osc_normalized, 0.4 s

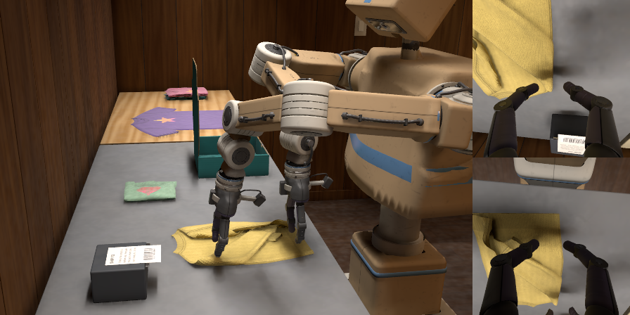R 270 4 58, -1 0 -100, -4 100 0, 39, tips 0 -28 146, 0 28 146. L 463 46 64, 16 -10 -98, -1 99 -11, 40, tips 0 28 146, 0 -28 146. Base. Camera 564 1119 628, -13 -94 -32, -99 13 0

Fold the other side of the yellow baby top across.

[-0.020, 0.042, -0.151, -0.005, -0.010, 0.000, 0.38, 0.000, 0.000, 0.000, 0.000, 0.000, 0.000, 0.020, -0.040, -0.153, 0.000, 0.000, 0.000, 0.37, 0.000, 0.000, 0.000, 0.000, 0.000, 0.000, 0.000, 0.000, 0.000]
